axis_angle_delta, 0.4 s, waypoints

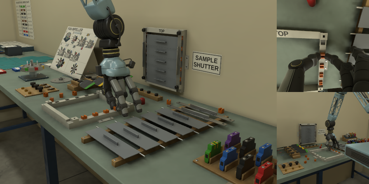R 596 81 890, 2 -11 -99, 18 -98 11, 8, tips 0 -18 175, 30 94 176, 0 14 177, -30 94 176. Camera 214 -790 1225, 46 84 -29, 88 -48 0

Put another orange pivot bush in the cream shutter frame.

position: 0.0 0.0 0.0; gripper: 1.0; thumb: 0.0 -0.1 0.0; index: 0.0 0.0 0.0; middle: 0.0 0.1 0.0; ring: 0.0 0.0 0.0
